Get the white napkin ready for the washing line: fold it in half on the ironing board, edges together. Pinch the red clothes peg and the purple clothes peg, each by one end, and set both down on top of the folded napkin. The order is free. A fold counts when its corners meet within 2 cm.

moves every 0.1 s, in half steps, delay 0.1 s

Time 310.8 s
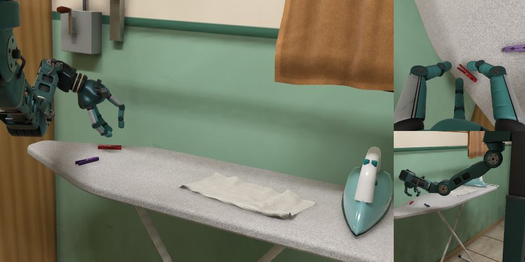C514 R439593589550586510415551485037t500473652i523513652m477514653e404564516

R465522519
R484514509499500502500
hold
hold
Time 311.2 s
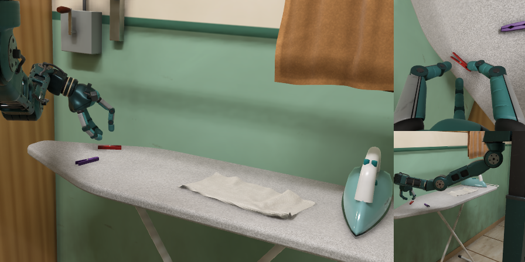C514 R434596592549587509415550485037t500473652i523513652m476514653e401559519

hold
R500510500
R500522500
R500528500
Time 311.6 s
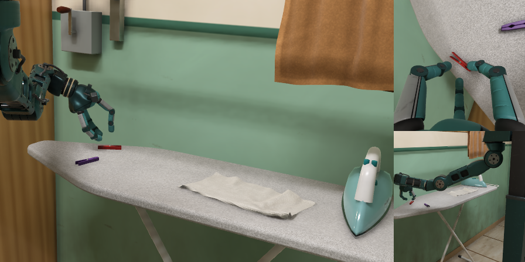C514 R434598592549587509415550485037t500473652i523513652m476514653e401559519

R502528501
R502526501
R500524500
R500514500
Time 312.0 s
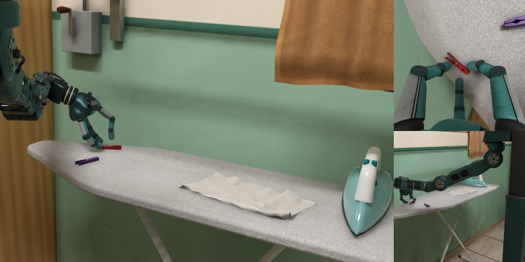C514 R434603592549587509415550485037t500473652i523513652m476514653e401559519

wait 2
Rt500502500i498499500m503498500
Rt500504500i496498500m505497500
R500502500
Rt500504501i496498500m505497500
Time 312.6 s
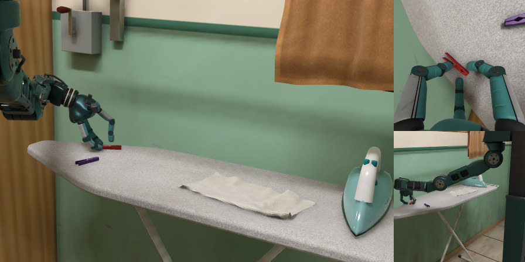C514 R434604592549587509415550485032t500476652i521512652m479512653e401559519

R500500500t500504501i496498500m505497500
Rt500504500i496498500m505497500
Rt500506500i496498500m505497500
Rt500506500i496497500m505497500
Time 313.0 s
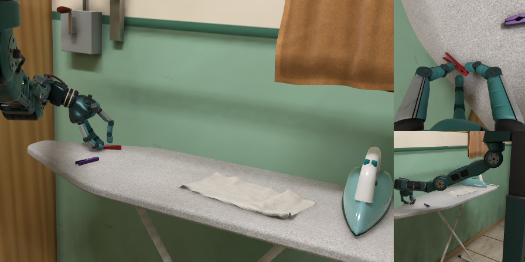C514 R434604592549587509415550485021t500480653i517510652m485509653e401559519

Rt500505500i496497500m505497500
Rt500506500i496497500m505497500
Rt500506500i495497500m505497500
Rt500505500i495497500m505497500
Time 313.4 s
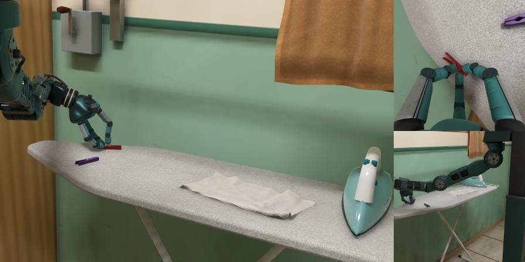C514 R434604592549587509415550485010t500487653i513508653m490506653e401559519

Rt500506500i500500499m501500499
Ri497499499m503498499
Rt500503498i493496496m507496496
Rt500505496i488493494m512493493
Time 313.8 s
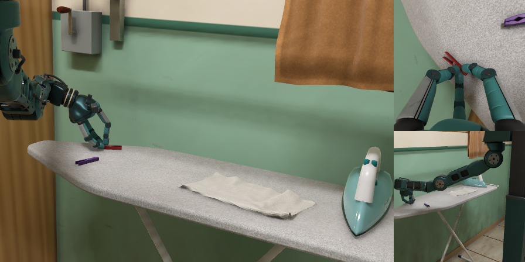C514 R434604592549587509415550485005t500493653i513507653m490505654e401559519

R500502500t500508494i484491491m517490490
Rt500505496i488493493m513493492
R500506500t500500499i496498498m506497497
Rt500499500
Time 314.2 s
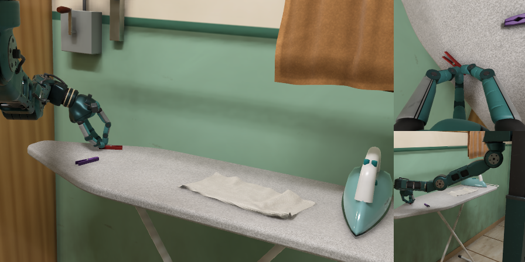C514 R434604592549587509415550485001t500493651i510506652m492504653e401559519

Rt500501500
Rt500501500
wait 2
R501494498
R501482498
R500466500
R500458500
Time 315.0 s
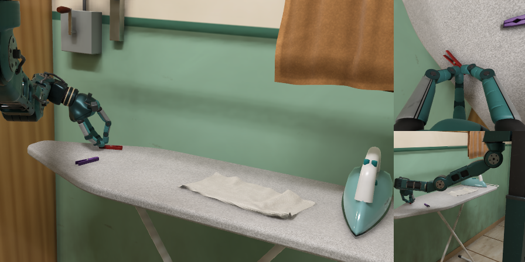C514 R434602592549587509415550485001t500493651i509505652m492504653e402560518

R500462500
R500472500
R500484500
hold
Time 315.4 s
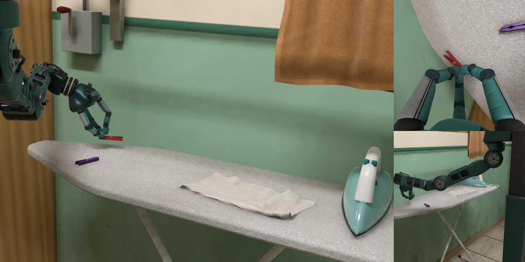C514 R434594592549587509414550485001t500493651i509505652m492504653e401559519

hold
hold
R515498489
R533496476
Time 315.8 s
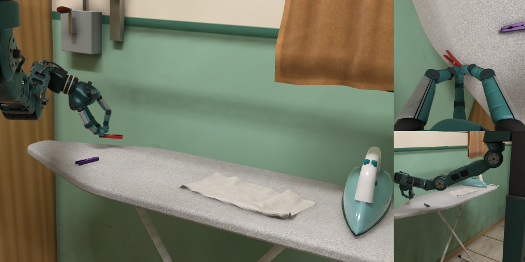C514 R435594591549587509415550485001t500493651i509505652m492504653e402561518

R556494459
R576492445
R586490436
R588488435
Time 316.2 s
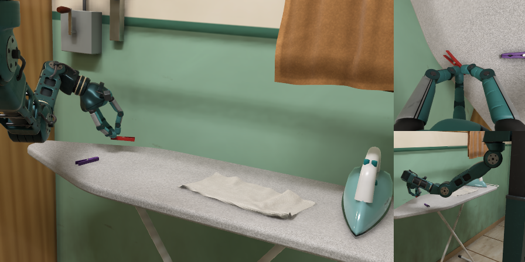C514 R449592580549587509414549485001t500493651i509505652m492504653e410574510

R589488433
R589490433
R589488433
R589488433
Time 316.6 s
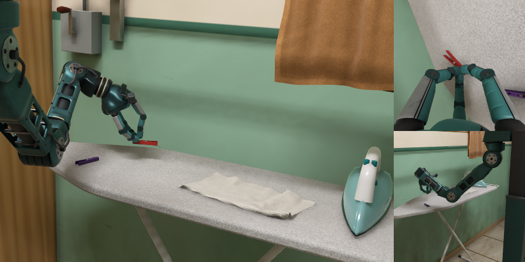C514 R468590565549587509414549485001t500493651i509505652m492504653e420584502

R588492435
R588496435
R586498436
R583502437
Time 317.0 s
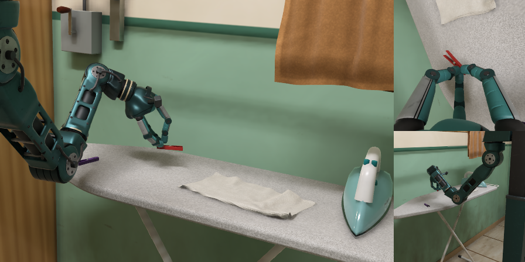C514 R487589551549587509414549485001t500493651i509505652m492504653e429589494

R583506439
R583510439
R581512438
R581514438
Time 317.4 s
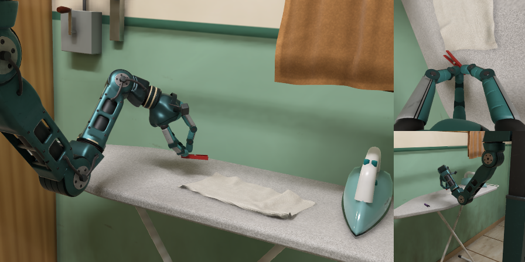C514 R504591538549587509414549485001t500493651i509505652m492504653e437592486

R581512438
R581512438
R582512441
R580512440
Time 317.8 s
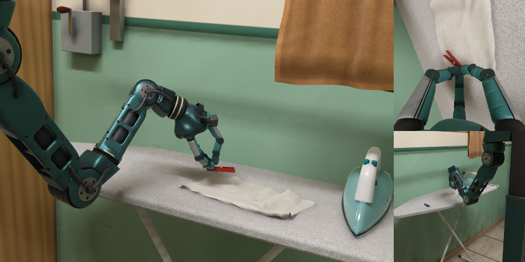C514 R521593525549587509414549485001t500493651i509505652m492504653e445594478

R577516443
R568520449
R545528466
R521534484
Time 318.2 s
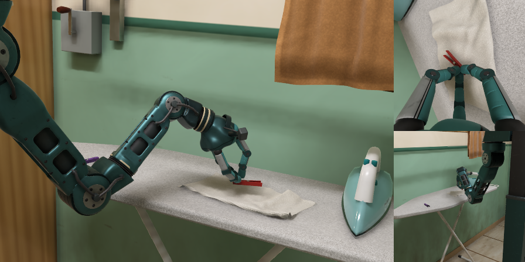C514 R535598514548587509414549485001t500493651i509505652m492504653e450594472

R504534495
R500528500
R500516500
hold
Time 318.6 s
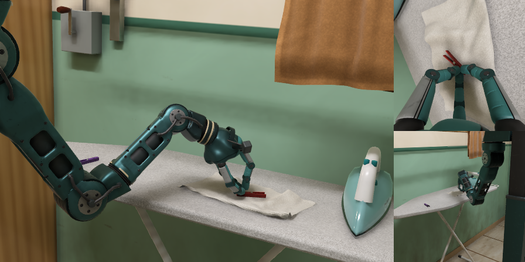C514 R536603513549587509415550485001t500493651i509505652m492504653e448596470

hold
Rt500499500i498499499m504498498
R500498500t500492501i504502500m496502499
Rt500483501i512507501m487507500
R500496500t500483501i514508501m484509500
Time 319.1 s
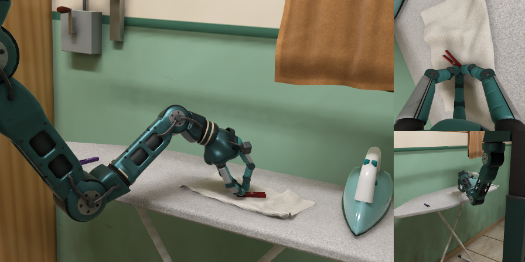C514 R536603513549587509414550485005t500489652i510506652m492505652e448596470

Rt500487500
R499494502
R500480500
R497464501
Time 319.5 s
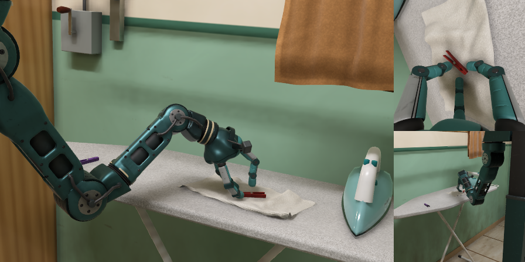C514 R536602513549587509414550485036t500473652i523513653m477513652e449595471

R490446505500498500500
R475436510500494500500
R445450520499490502500
R420470532499486502500
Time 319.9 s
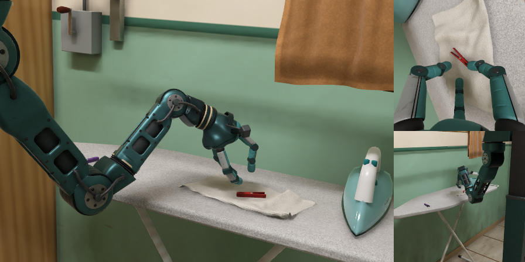C514 R532591515549587511415550483038t500473652i523514653m477514653e450593474

R404486539499482504500
R402490540499482504500
R402492538499482502500
R402492538499482502500
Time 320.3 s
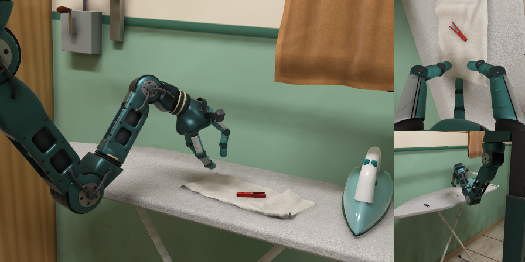C514 R512587523546588516417548472038t500473652i524514653m476514653e442596477

R402494538499482502500
R402494538499482502500
R401498536499480502500
R401500536499480502500
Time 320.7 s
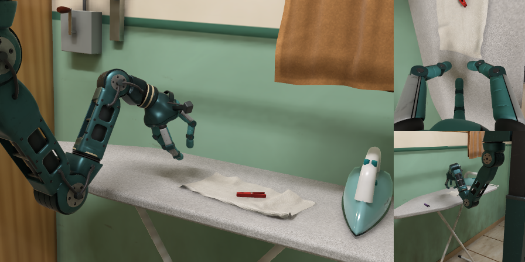C514 R491586532543588522421548461038t500473652i524514653m476514653e433598479

R401502536499482502500
R402504534502482501500
R398508532502480501500
R401508531500480500500
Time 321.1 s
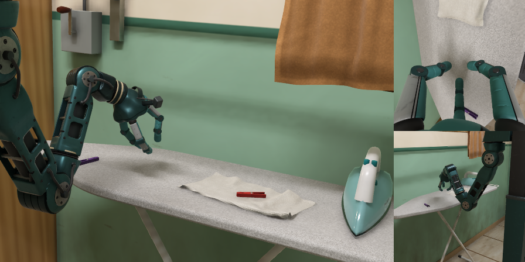C514 R470587540539588528428548450038t500473652i524514653m476514653e423599479

R401510531500480500500
R400512529502480501500
R400514529503480499500
R401514529503480499500
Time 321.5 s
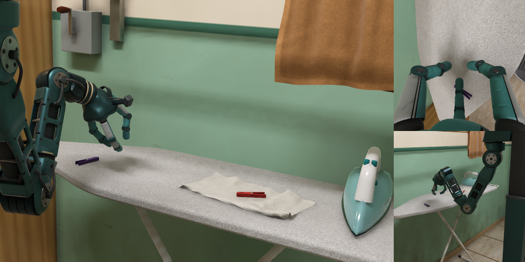C514 R448589546535587534436549441038t500473652i524514653m476514653e414601477

R409520528500484500500
R420524526500488500500
R443526521500492500500
R465524513
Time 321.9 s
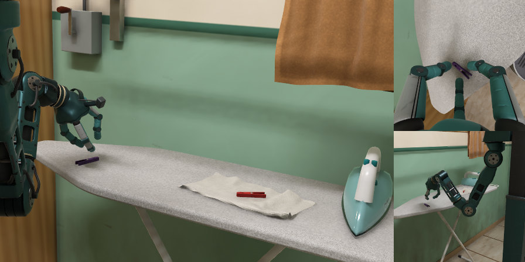C514 R430593553533587538443550434038t500473652i524514653m476514653e408601476

R485514507
R497504503502500501500
hold
hold
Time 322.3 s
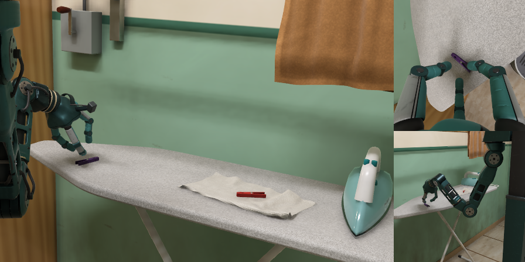C514 R427596554532587538444550434038t500473652i524514653m476514653e407601475

R501510498
R501520498
R500528500
R500530500
